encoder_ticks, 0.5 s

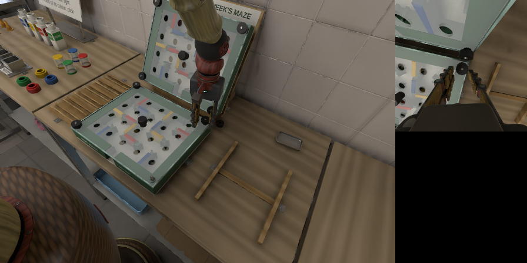R joints 0 24 37 85 0 34 -24, 609 0 943, -1 0 -100, 39 -92 0, 40. Torso joints 335. Base. Camera 220 -294 1453, 51 41 -76, 67 -74 5
2050,2320,2472,3010,2051,2438,1779,40,335,0,0,2048

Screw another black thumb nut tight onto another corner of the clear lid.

2044,2363,2450,2958,2052,2470,1784,32,335,0,0,2048
